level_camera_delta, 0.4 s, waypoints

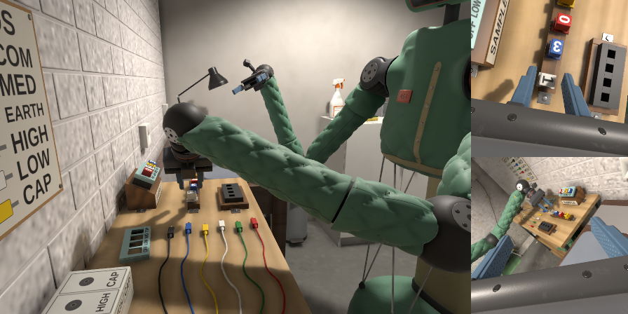R 44 20 1240, -43 23 -87, -79 38 49, 110. L -122 254 725, -7 82 56, 99 0 12, 36. Base. Camera 320, -1 25 97, 100 2 0

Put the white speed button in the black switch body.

R500500500 L501523500500500500499 B500500500
